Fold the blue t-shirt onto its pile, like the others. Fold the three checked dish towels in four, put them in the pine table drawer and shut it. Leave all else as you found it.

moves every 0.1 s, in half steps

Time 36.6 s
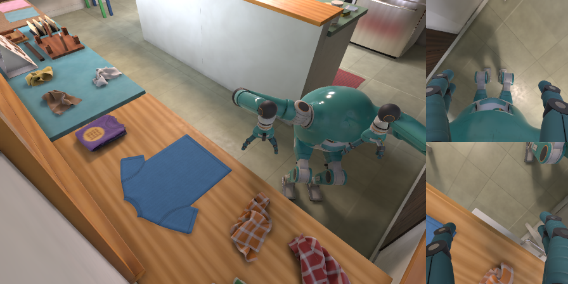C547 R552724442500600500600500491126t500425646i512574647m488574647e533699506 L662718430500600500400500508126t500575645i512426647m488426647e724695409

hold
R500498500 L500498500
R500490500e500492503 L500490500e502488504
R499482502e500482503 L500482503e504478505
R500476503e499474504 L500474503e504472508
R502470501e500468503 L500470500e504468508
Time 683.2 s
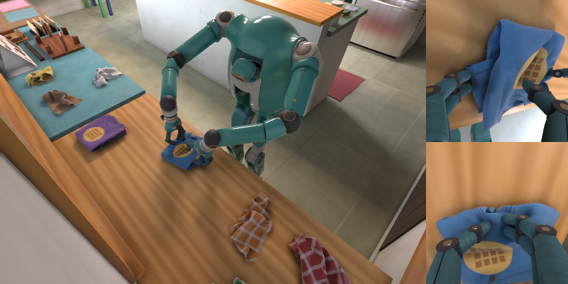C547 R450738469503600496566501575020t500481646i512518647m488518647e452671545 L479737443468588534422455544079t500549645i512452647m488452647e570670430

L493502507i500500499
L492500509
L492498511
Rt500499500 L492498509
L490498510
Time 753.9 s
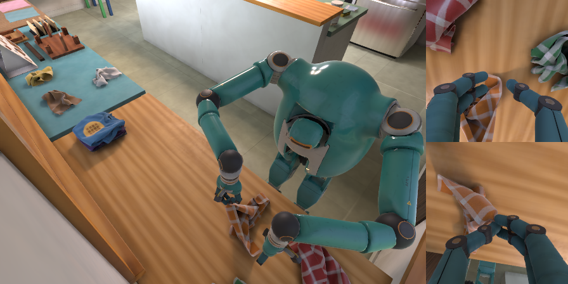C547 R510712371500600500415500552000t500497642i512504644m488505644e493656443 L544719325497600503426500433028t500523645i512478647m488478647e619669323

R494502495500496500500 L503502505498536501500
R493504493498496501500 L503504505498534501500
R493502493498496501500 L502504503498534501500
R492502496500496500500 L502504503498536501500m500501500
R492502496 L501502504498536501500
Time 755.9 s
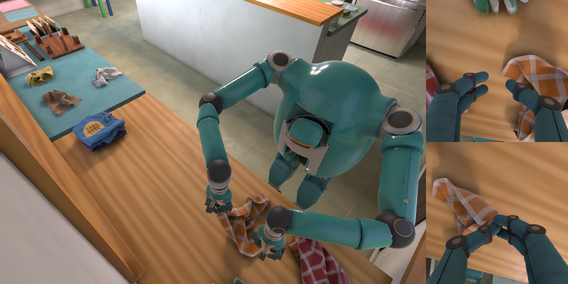C547 R501715364500600500408500540000t500497642i512504644m488505644e496656438 L543727332499600501419499558026t500522645i512479647m488479647e617667323

R491504494500496500500 L494514509498536501500
R491504494500496500500 L494514509498536501500
R493504493498496501500 L495516511497534499500
R494504495 L496514508497532499500
R495504496500498500500 L498508504500520500500
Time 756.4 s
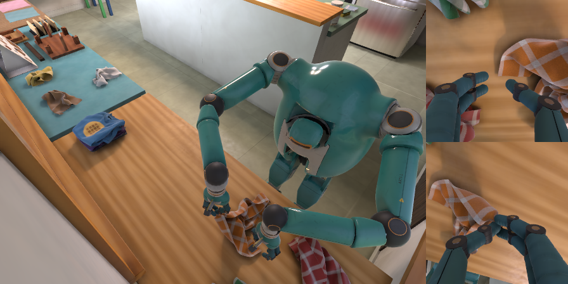C547 R499716362500600499407500537000t500497642i512504644m488505645e497656437 L542731334500600499442500582026t500522645i512479647m488479647e615668324

hold
hold
L500500500500500500500
hold
hold
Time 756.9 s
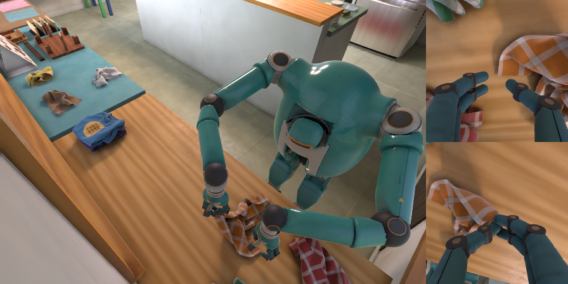C547 R498717362500600500407500537000t500497642i512504644m488505645e497656437 L542732334500600500445500583026t500522645i512479647m488479647e615668324

L495516503
L491530508500502500500
L487534514
L483530514
L479526522
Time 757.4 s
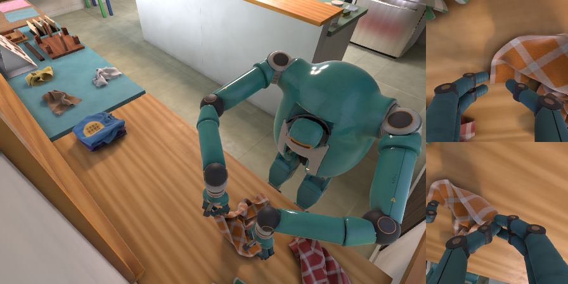C547 R498717362500600500407500537000t500497642i512504644m488505645e497656437 L538739337500600500445500584026t500522645i512479647m488479647e612671327

L477522523
L486512515
L496504505
L500500500500500500500
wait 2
L500504500
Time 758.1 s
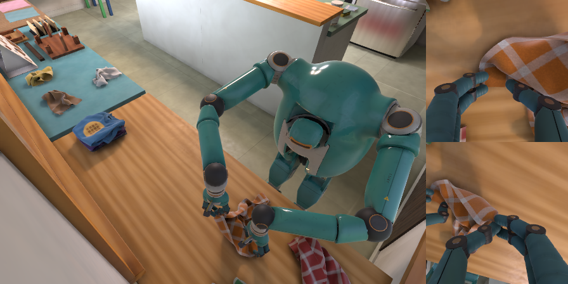C547 R498717362500600500407500537000t500497642i512504644m488505645e497656437 L536741340500600500445500584026t500522645i512479647m488479647e609673329

L500506500
L500508500
L500508500
L500508500
L500506500
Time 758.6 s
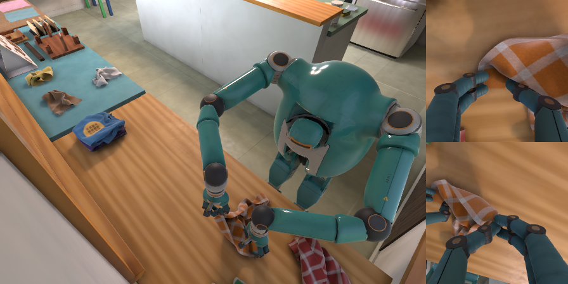C547 R498717362500600500407500537000t500497642i512504644m488505645e497656437 L536743340500600500445500584026t500522645i512479646m488479646e608673330

L500508500
R500500500
Lt500492498i500506499m500506499
L499508503t500483494i500513496m500513496
L498508504t500474488i500520492m500520492
L498504504t500476488i500520492m500520492
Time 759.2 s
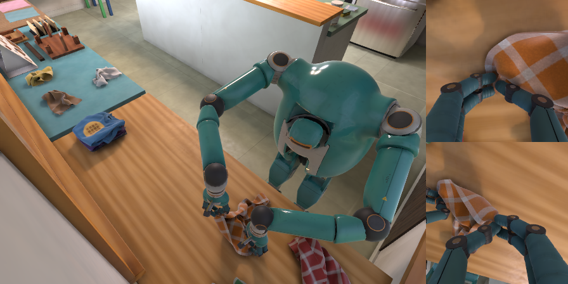C547 R499717362500600500407500537000t500497642i512504644m488505645e497656437 L536744340500600500445500584000t500504639i512492642m488492642e608674330

L498500504t500487494i500513496m500513496
L498502504t500491497i500509498m500509498
L498506504t500492497m500508498
L498508504t500492497i500508498
L498510504t500494498i500507498m500507498
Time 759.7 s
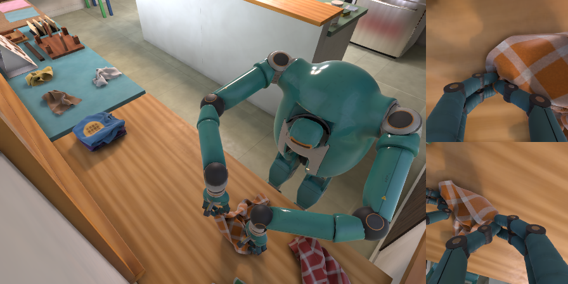C547 R499716362500600500407500537000t500497642i512504644m488505645e497656437 L535744341500600500445500584000t500505641i512493644m488492643e608674331

L499510506t500491496i500509497m500509497
L499508506t500488494i500512495m500512495
L499508506t500485492i500514494m500514494
L499508506t500483490i500516493m500516493
L499506506t500482489i500517492m500517492
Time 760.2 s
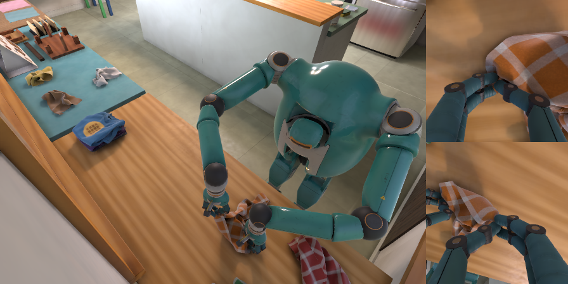C547 R499717362500600500407500537000t500497642i512504644m488505645e497656437 L534744342500600499445500584000t500504641i512493644m488493644e607674331

L499506506
hold
L499506503
L499506503
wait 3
L501508502
hold
hold
L499496503
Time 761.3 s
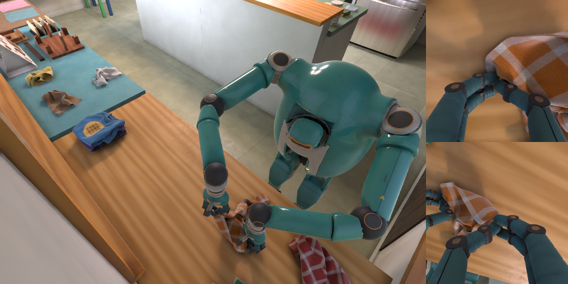C547 R499716362500600500407500537000t500497642i512504644m488505645e497656437 L534743342500600500445500584000t500504641i512493644m488493644e607674331

L497484502
L496476501
L497472499t500481489i500517492m500517492
L497474499
L496476501
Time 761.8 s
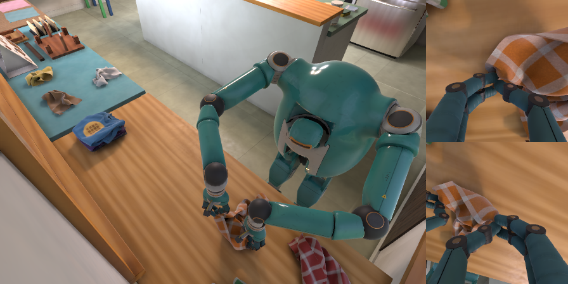C547 R499716362500600500407500537000t500497642i512504644m488505645e497656437 L533737343500600500445500584000t500504641i512494644m488494644e606671330

L498486501
L500494500t500480488i500518491m500518491
hold
hold
R498488508500490500500 L506462488500514500500
R495474518500480500500 L513422476500530500500
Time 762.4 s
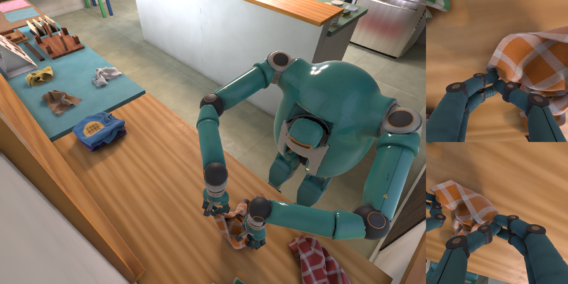C547 R498716363500600500406500534000t500497642i512504644m488505645e497656437 L534733342500600500449500586000t500504642i512494645m488494644e606669329

R495464521500476500500 L512408475500534500500
R499466523500476500500 L512422482501534497500
R500466522499476503500 L511430488499532498500
R498464521498478504500 L509434492497530502500
R500464522498478504500e487488524 L508440497495528503500
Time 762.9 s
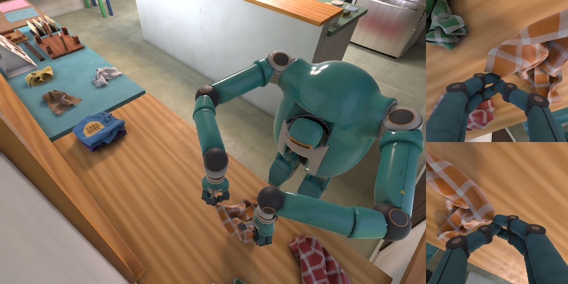C547 R498706369498600499401499513000t500497642i512504644m488505645e492650444 L536711337499600498477501597000t500504642i512494645m488494644e610656324

R503464522498476504500 L510446500495528503500
R503464525498476504500 L510448500494528502500
R503460525496476505500 L508448502496530501500
R504456524496476505500 L507444503497530502500
R506454523498478504500 L508444504495528503500
